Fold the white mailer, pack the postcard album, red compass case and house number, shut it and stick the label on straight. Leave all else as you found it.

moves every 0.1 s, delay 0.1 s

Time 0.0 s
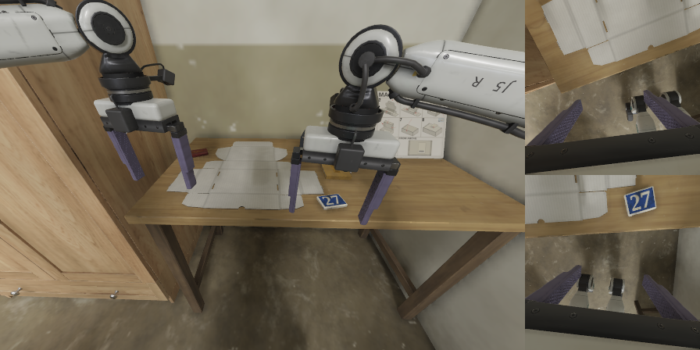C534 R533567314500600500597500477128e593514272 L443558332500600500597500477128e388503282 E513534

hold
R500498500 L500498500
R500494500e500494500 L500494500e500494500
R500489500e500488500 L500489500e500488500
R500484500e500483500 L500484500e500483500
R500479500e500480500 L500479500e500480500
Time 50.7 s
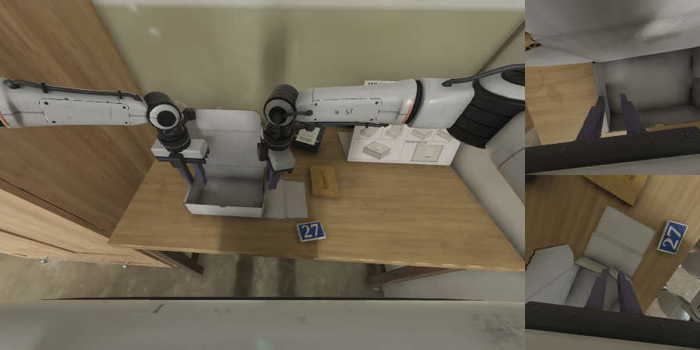C553 R507614328496600500530501405010e579531302 L448619334501600502600499493032e394522289 E500553

R519500496500481498500 L518531503503500497500e510512509
R519501497500481498500 L510543502
R520502497500481498500 L502542500501499499500
R520505497500481499500 L500531498
R521508499500481499500 L499520498
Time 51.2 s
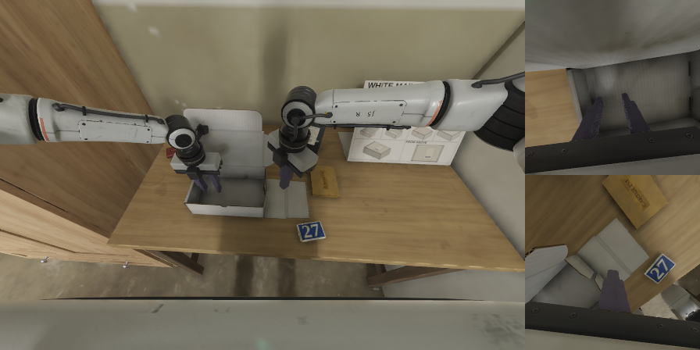C553 R518614326499600500562500422000e587531299 L455634335505600506600495494040e398529293 E500553

R522511500500481499500 L499517499
R521512501500481500500 L499519498
R520514502500480500500 L499519498
R521514503500480499500
R521513503499481499500 L499519498
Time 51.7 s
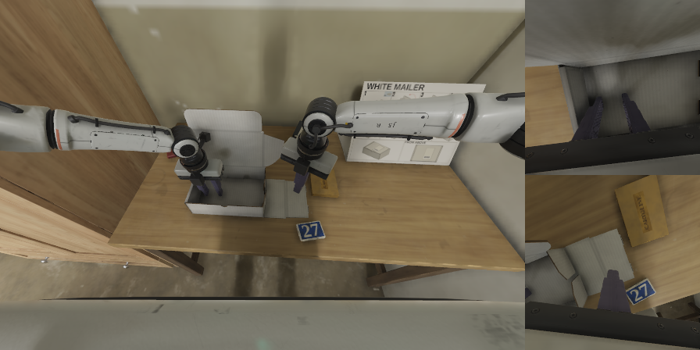C552 R529619327499600501586501449000e595533296 L455638336504600507600497494040e399532295 E500553

R521512503499481500500
R521513503500481500500
R519517502500482499500e511502493
R515525502499484499500
R511526503500488500500
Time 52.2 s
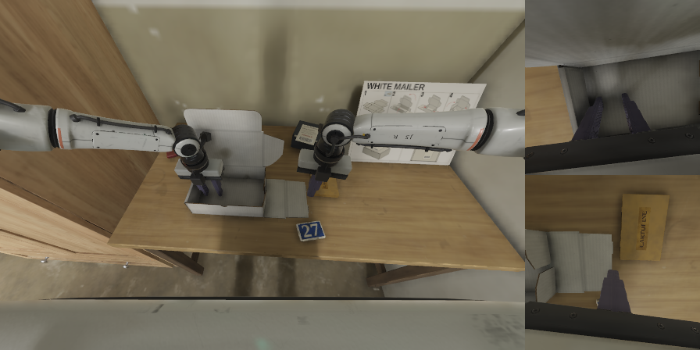C552 R541627327500600500599500483000e602536292 L455638336503600507600498494040e400532295 E500553

R506516502
R501505502500499500500
hold
hold
hold
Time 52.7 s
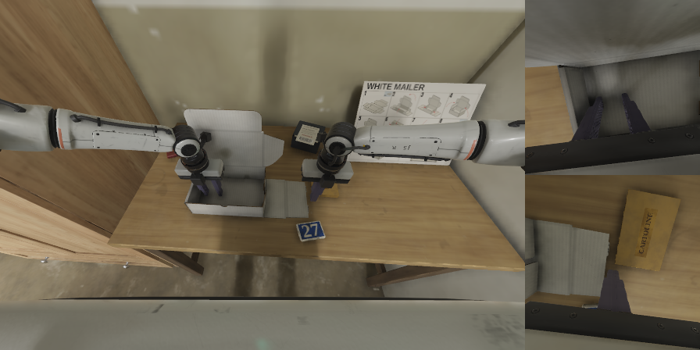C552 R544633327500600501600500494000e603539291 L455638336503600507600498494040e400532295 E500553

hold
R499500502
hold
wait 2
R500513504
R499523506
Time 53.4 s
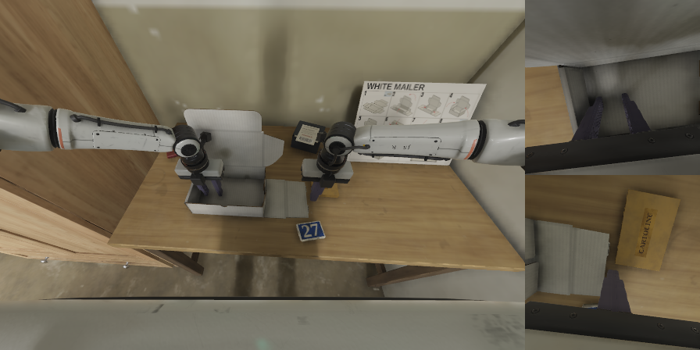C552 R544633327500600501600500494000e603539291 L455638336503600507600498494040e400532295 E500553

R496518505
R492506504
R489503503500499500500
R489503502
R491503502500500501500
